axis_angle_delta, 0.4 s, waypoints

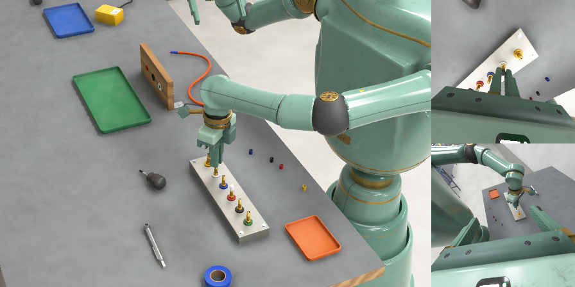R 303 -328 343, 32 82 -48, 94 -35 2, 110. L 453 -129 75, 1 0 -100, -91 -42 -1, 9. Camera 1264 975 1238, -46 -63 -63, -81 58 1

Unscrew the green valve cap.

right position: 0.0 0.0 0.0
left position: 0.0 -0.1 0.0; rotation: -0.26 0.10 0.96 1.7; gripper: 2.4
